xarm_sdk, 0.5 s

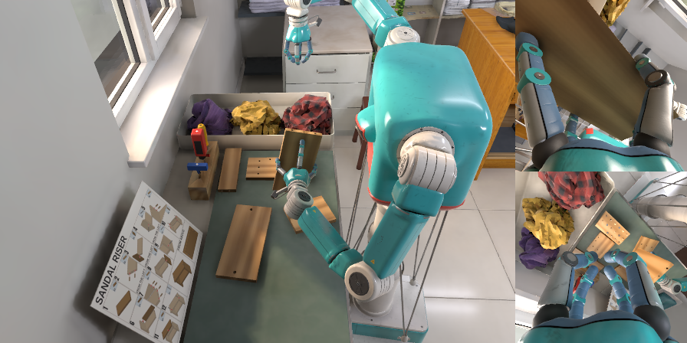R 366 -301 441, -1 0 -100, 0 100 0, 18, tips 0 -16 123, 15 0 123, 0 16 123, -16 0 123. L 344 -29 198, 14 -98 -14, 97 11 21, 113, tips 0 63 124, 93 0 111, 0 -63 125, -93 0 111. Base. Camera 235 957 1090, 18 -71 -68, -98 -18 -7
right.set_servo_cartesian([366.1, -301.1, 440.9, -179.8, -0.5, -179.8])
right.set_gripper_position(121)
right.move_thumb(0.0, -15.8, 123.2)
right.move_index(15.4, 0.0, 122.9)
right.move_middle(0.0, 15.5, 122.7)
right.move_ring(-15.6, 0.0, 122.8)
left.set_servo_cartesian([344.4, -29.5, 198.1, 122.8, 75.6, 40.2])
left.set_gripper_position(762)
left.move_thumb(0.0, 63.4, 124.4)
left.move_index(93.1, 0.0, 111.3)
left.move_middle(0.0, -63.0, 125.5)
left.move_ring(-92.9, 0.0, 111.3)
base.move(0.0, 0.0, 0.0)

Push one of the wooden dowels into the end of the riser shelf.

right.set_servo_cartesian([365.8, -301.2, 441.0, -179.9, -0.5, -179.8])
right.set_gripper_position(120)
right.move_thumb(0.0, -16.0, 122.8)
right.move_index(15.7, 0.0, 123.0)
right.move_middle(0.0, 15.8, 122.6)
right.move_ring(-15.9, 0.0, 122.9)
left.set_servo_cartesian([328.3, -65.3, 160.1, 179.5, 89.0, 106.9])
left.set_gripper_position(661)
left.move_thumb(0.0, 21.2, 120.9)
left.move_index(88.1, 0.0, 115.2)
left.move_middle(0.0, -2.0, 114.2)
left.move_ring(-88.7, 0.0, 114.4)
